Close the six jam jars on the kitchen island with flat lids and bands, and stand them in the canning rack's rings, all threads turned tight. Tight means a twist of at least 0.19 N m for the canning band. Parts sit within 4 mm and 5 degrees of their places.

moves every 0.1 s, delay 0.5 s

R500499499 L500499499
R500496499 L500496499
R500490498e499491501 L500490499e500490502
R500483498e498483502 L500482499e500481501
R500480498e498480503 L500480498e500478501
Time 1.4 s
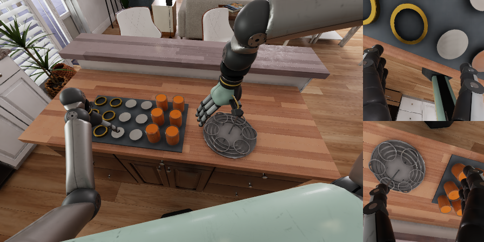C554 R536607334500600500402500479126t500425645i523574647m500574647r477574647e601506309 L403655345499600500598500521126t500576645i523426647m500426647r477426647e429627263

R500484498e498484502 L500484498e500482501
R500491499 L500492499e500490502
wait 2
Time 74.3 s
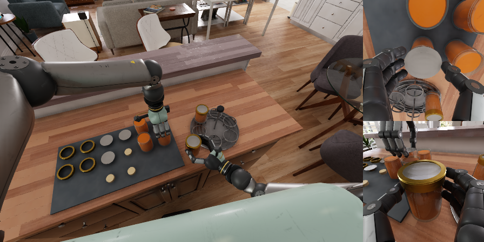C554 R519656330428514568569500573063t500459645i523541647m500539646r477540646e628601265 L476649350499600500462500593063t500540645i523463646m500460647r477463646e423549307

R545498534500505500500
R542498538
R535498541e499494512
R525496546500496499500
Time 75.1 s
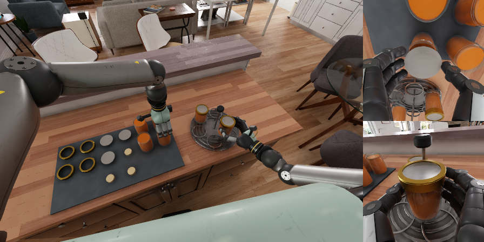C554 R561655358440514579580501560063t500459645i523541647m500539646r477540646e636586267 L478650350500600500462500593063t500540645i523463646m500460647r477463646e426550307

R478498535500488499500
R481498522500493500500
R486499511
R493499503
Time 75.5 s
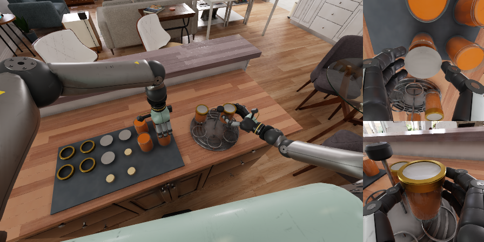C554 R563655380428513568568500573063t500459645i523541647m500539646r477540646e632589275 L478650350499600500462500593063t500540645i523463646m500460647r477463646e425550307

R498498499500500499500
L500499498
hold
hold
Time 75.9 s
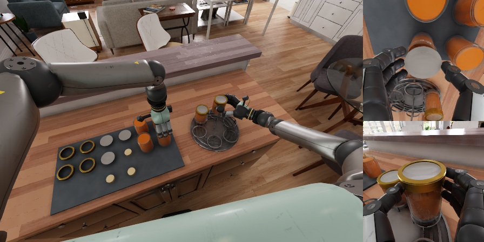C554 R555655393418513555556501583063t500459645i523541647m500539646r477540646e622595287 L478650350500600500462500593063t500540645i523463646m500460647r477463646e426550306

hold
R498497498 L498499498
R498496498 L497499497
hold
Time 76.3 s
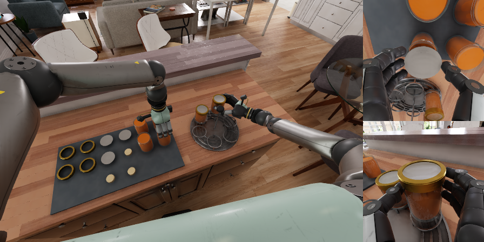C554 R554656394418514555555500583063t500459645i523541647m500539646r477540646e620595289 L478650350500600500462500593063t500540645i523463646m500460647r477463646e426550307

hold
R499498499
hold
R500498498 L499501498
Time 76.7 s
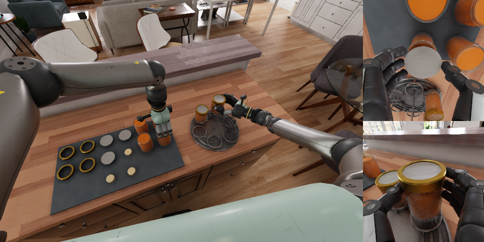C554 R554655394418514555556500583063t500459645i523541647m500539646r477540646e621595289 L478650350500600500462500593063t500540645i523463646m500460647r477463646e426550307

R501499497 L499505498
R501502497 L500508498
R500508498 L501509498
R500512498 L500509498
R499515499 L499508499
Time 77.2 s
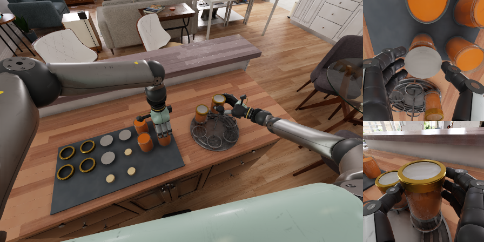C554 R554655394418514555556500583063t500459645i523541647m500539646r477540646e620595289 L478650350500600500462500593063t500540645i523463646m500460647r477463646e425550307

R499515499 L499506498
R498514498 L499503498
R499509498
R499503498 Lm500504499r500501500
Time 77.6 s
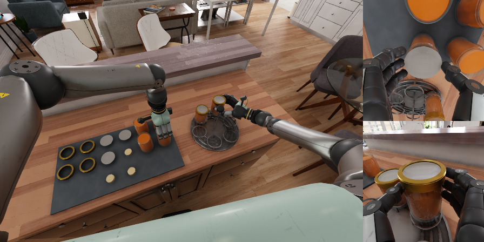C554 R554657394418514555556500583063t500459645i523541647m500539646r477540646e620597289 L478653350499600500462500593063t500540645i523463646m500460647r477463646e426552307

R500499498
hold
hold
R499498498t500517497i500490499m500490499r500491499 Lt500499500m500502500
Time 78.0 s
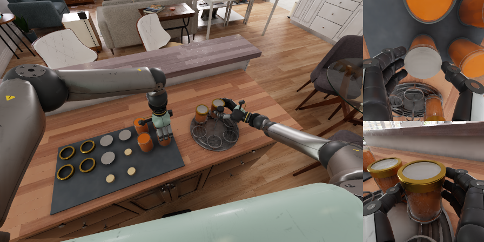C554 R554665394418514555555500583063t500459645i523541647m500539646r477540646e615601290 L478656350500600500462500593063t500540645i523463646m500459647r477463646e427554307

Rt500502500i500499500m500499500r500499500 L499499498500499500500t500499500m500501500
Rt500499500i500501500m500501500r500501500 L499499498500498500500t500501500i500499500m500499500r500499500
R499498499500499500500 L499499498500498500500
Rt500500499i500501500m500501500r500501500 L499499498500498500500t500502500i500498500m500499500r500498500
Rt500499500i500501500m500501500r500501500 Lt500502500i500498500m500499500r500497500
